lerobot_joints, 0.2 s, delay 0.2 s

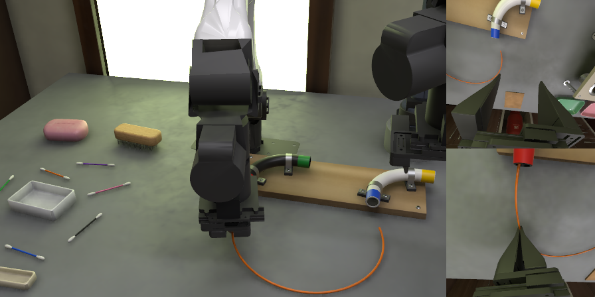R joints 11 12 115 53 89 -5, 317 -250 21, 0 1 -100, -28 96 1, 1. L joints 48 29 65 88 90 49, 277 13 135, -2 4 -100, -1 100 4, 75. Camera 867 -70 493, -81 -28 -51, -30 95 -5
{"right_j1.pos": 11.5, "right_j2.pos": 11.6, "right_j3.pos": 115.1, "right_j4.pos": 53.3, "right_j5.pos": 89.4, "right_j6.pos": -4.9, "right_grip.pos": 1, "left_j1.pos": 47.8, "left_j2.pos": 29.3, "left_j3.pos": 64.8, "left_j4.pos": 88.5, "left_j5.pos": 90.5, "left_j6.pos": 48.7, "left_grip.pos": 100}

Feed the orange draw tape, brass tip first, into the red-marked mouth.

{"right_j1.pos": 11.3, "right_j2.pos": -1.5, "right_j3.pos": 128.5, "right_j4.pos": 53.0, "right_j5.pos": 89.5, "right_j6.pos": -0.1, "right_grip.pos": 0, "left_j1.pos": 47.8, "left_j2.pos": 29.3, "left_j3.pos": 64.8, "left_j4.pos": 88.5, "left_j5.pos": 90.5, "left_j6.pos": 48.7, "left_grip.pos": 100}
